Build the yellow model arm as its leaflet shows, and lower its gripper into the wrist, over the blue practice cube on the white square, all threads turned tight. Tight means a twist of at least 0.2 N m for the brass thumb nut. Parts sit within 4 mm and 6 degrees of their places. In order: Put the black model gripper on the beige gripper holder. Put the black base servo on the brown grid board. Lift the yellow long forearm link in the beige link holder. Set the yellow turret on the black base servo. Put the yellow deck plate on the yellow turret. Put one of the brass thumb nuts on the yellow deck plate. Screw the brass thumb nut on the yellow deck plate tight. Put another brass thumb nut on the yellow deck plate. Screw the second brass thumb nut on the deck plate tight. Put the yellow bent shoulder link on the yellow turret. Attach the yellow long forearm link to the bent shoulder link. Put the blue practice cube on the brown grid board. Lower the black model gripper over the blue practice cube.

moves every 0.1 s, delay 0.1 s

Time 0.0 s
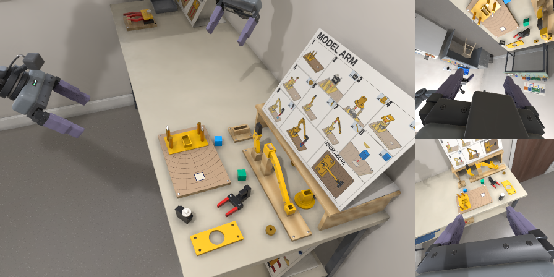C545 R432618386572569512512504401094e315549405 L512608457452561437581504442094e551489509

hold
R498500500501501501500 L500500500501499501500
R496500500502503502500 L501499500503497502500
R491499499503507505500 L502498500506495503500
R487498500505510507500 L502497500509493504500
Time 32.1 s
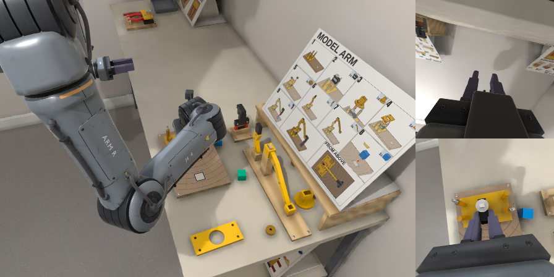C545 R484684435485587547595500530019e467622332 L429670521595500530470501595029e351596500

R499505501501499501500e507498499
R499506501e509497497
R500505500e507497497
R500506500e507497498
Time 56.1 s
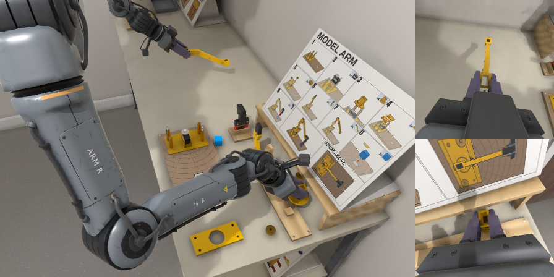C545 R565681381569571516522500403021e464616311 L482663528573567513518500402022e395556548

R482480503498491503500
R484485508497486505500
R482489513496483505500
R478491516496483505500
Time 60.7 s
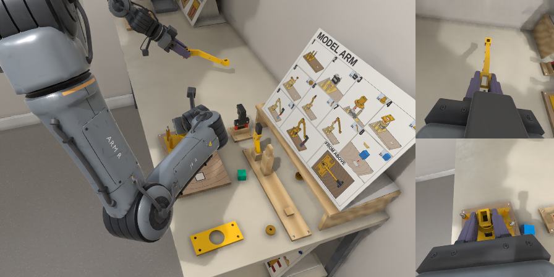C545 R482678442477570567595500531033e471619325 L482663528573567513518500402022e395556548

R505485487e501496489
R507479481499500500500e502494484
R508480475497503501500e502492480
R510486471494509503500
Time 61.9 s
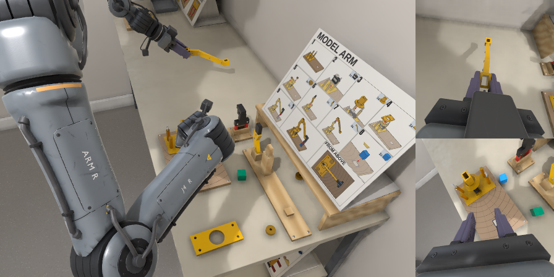C545 R492668405495584553598514487058e466606297 L482663528573567513518500402022e395556548

R508504464493516502500
R507505464493516502500
R507505464494516501500
R507505465494516500500
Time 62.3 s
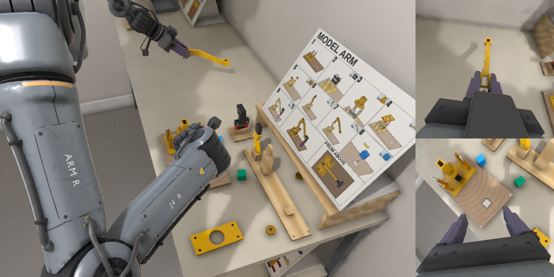C545 R495670389504590544591515462080e462598287 L482663528573567513518500402022e395556548

R507506465494516500500e488483482
R507507466495516500500e488483484
R507508467496516500500e490483485
R507508468496517500500
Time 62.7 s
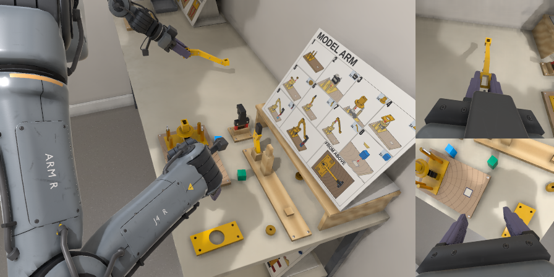C545 R498673373514593534578511439080e458590279 L482663528573567513518500402022e395556548

R506508470496517499500
R507509472496516498500
R506511474496516498500
R507512477497517498500
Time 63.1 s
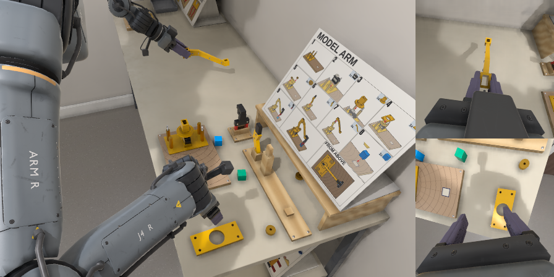C545 R501677360523594524560506420080e454585275 L482663528573567513518500402022e395556548

R506513482498516498500
R505513487498515498500
R503512492498512498500
R502509496498507498500
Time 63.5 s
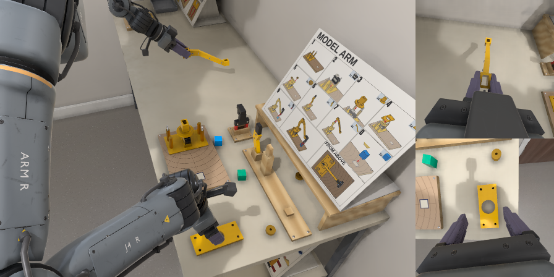C545 R503682352530594515540502408080e449587276 L482663528573567513518500402022e395556548

R502505498499503499500
hold
hold
hold
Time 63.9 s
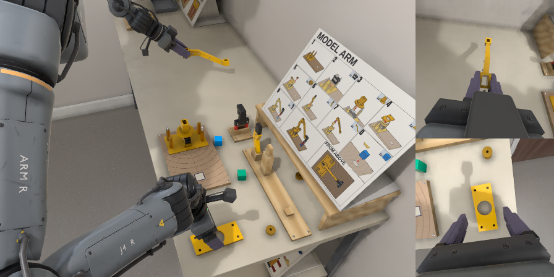C545 R504684351532594512535500406080e449588277 L482663528573567513518500402022e395556548

R501504501
R503508502
R505513503500501499500
R507517503e495514510
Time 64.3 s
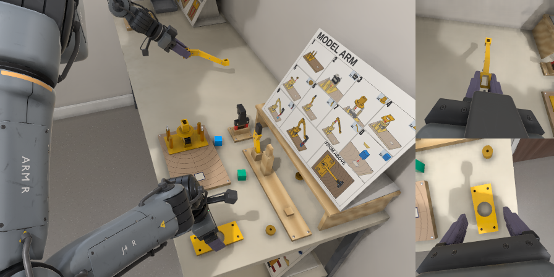C545 R505688352532594512535500406080e448591279 L482663528573567513518500402022e395556548

R507518503
R506516502
R504512501
R503509501
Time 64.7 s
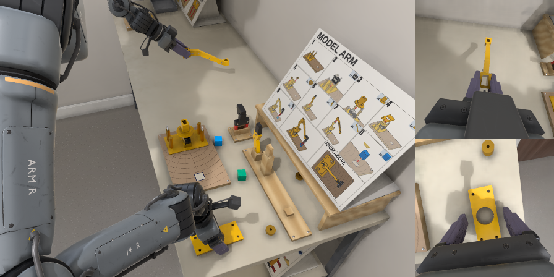C545 R508695353533594512535500406080e448596283 L482663528573567513518500402022e395556548

hold
hold
hold
R500500500500500500460
R500500500500500500460
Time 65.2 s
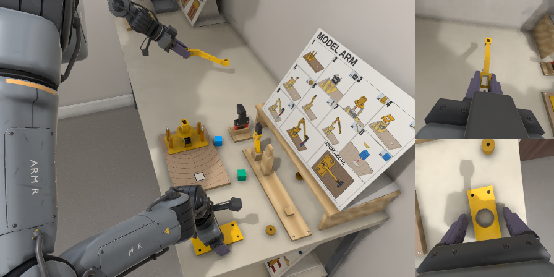C545 R508696353533594512535500406080e448597283 L482663528573567513518500402022e395556548

R500500500500500500460
hold
hold
R500500500500500500460
R500500500500500500460
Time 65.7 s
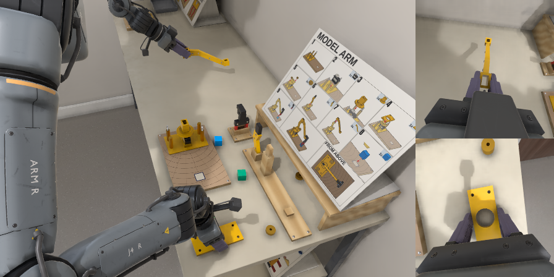C545 R508696353533594512535500406055e448597283 L482663528573567513518500402022e395556548

R500500500500500500490
R500500500500500500490
R500500500500500500490
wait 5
R500493500
R500484502
R498474508
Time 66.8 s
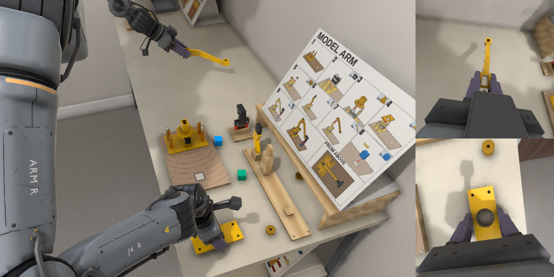C545 R508693354533594512535500406055e448596282 L482663528573567513518500402022e395556548

R495468517
R491470530e496510508
R489475540500501500500
R488479545
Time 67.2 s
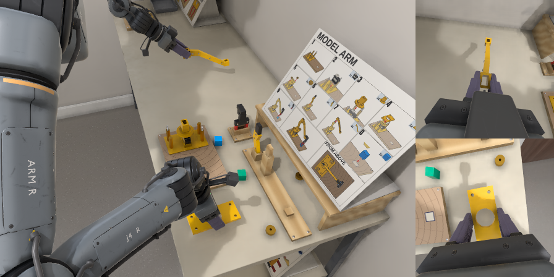C545 R505680366533594511534500406055e447599285 L482663528573567513518500402022e395556548

R488481546
R487483546
R487485547500501500500
R487487547
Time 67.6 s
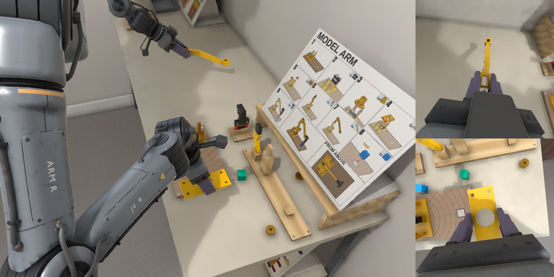C545 R499672386533594511533499406055e451609296 L482663528573567513518500402022e395556548

R487488547
R486489548
R486490548
R486491548
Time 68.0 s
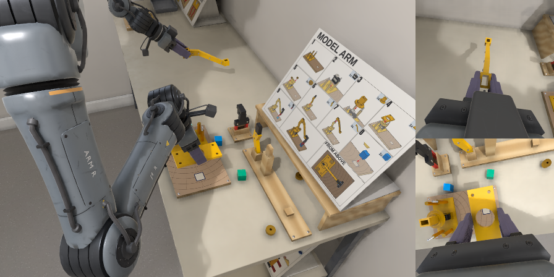C545 R493667408533594511533499406055e463617313 L482663528573567513518500402022e395556548

R486493548500501501500
R486495549
R486498548
R487503543
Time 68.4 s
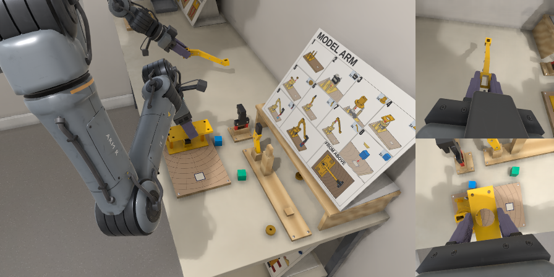C545 R487665429533594510532499405055e467622334 L482663528573567513518500402022e395556548

R489507537501501500500
R493510524
R497510511
R499507502
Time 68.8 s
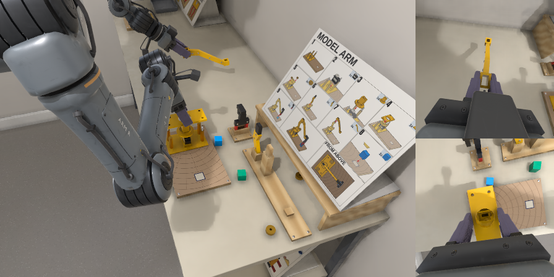C545 R484669441533594510531500405055e470623345 L482663528573567513518500402022e395556548

R500502500
hold
hold
R500503500500500499500
R501507500
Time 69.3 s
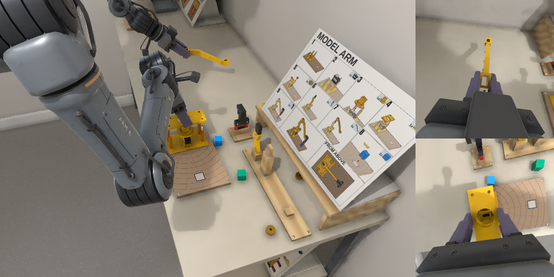C545 R483670441533594511531500405055e471622345 L482663528573567513518500402022e395556548

R501511500
R500512500
R499511500
R500510500
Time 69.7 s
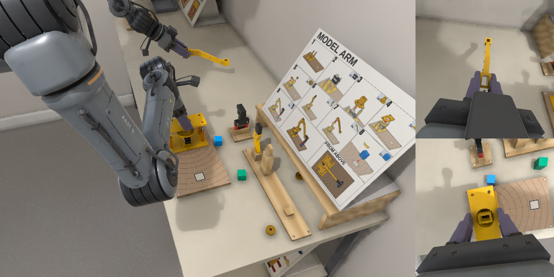C545 R484675441534594510531500405055e473622345 L482663528573567513518500402022e395556548

R500510500
R500510500
R500509500
R500508500
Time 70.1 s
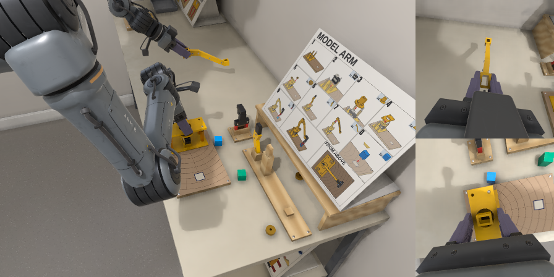C545 R484679441534594511531500405055e474621346 L482663528573567513518500402022e395556548

hold
hold
R500502500500500500513
hold
hold
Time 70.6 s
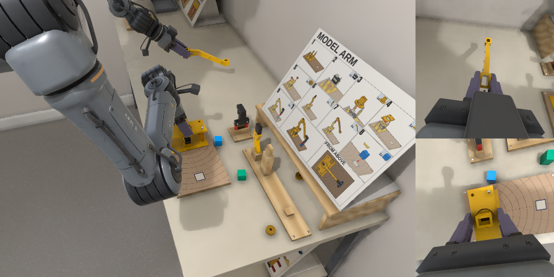C545 R484680441534594511531500405055e474621346 L482663528573567513518500402022e395556548

hold
hold
hold
R499498500
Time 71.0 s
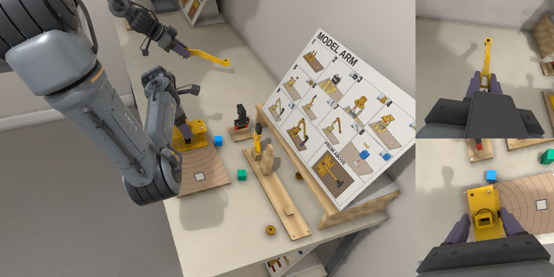C545 R484681441533594511531500405068e475621346 L482663528573567513518500402022e395556548

R497492499
R495486498
R492478498
R492472495
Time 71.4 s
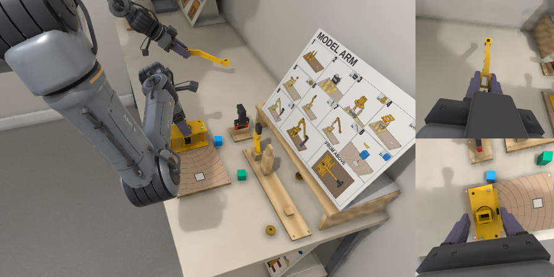C545 R481675440533594511531500405068e473622345 L482663528573567513518500402022e395556548

R500471486500504503500e485504487
R510476476501509506494e476506479
R520485467501510506500 L500500499
R528494462501509505484
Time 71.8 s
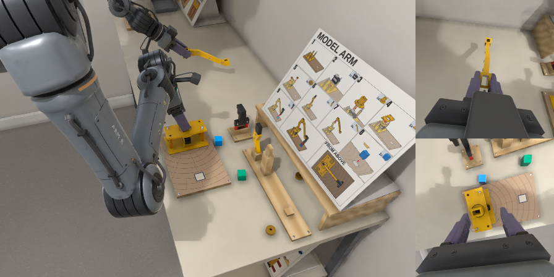C545 R485664431528596509521503402066e463624336 L482663528573567513518500402022e395556548

R531499460500508505500
R531501460500508504500
R531503461501508504500
R532504461500507504500
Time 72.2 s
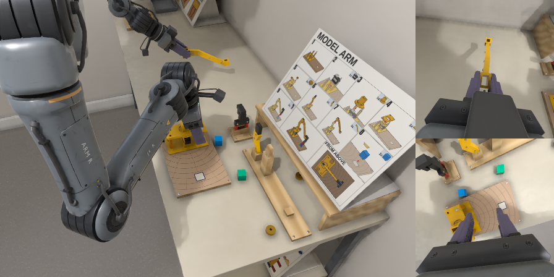C545 R499664413521597507509505401052e446625329 L482663528573567513518500402022e395556548

R532505462500507503500
R533506462500507503497
R533507462499507504500
R532508463499507504500
